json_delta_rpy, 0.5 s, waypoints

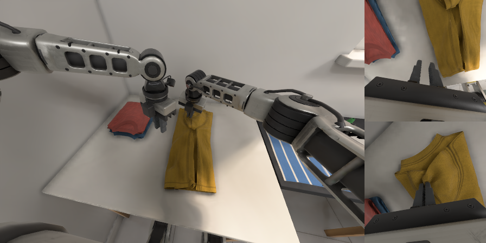R 577 52 35, 21 9 -97, -28 -95 -15, 4. L 397 139 122, -4 2 -100, -49 -87 0, 20. Base. Camera 120 14 438, 70 12 -70, 17 -99 0

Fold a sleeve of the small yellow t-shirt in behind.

{"right": {"position": {"x": -10.2, "y": 5.0, "z": -5.2}, "rotation": {"roll": -1.8, "pitch": 0.7, "yaw": 1.3}, "grip": 0.06}, "left": {"position": {"x": 0.0, "y": 0.1, "z": 0.0}}, "base": {"forward": 0.2, "left": 0.0, "turn_left": 0.0}}
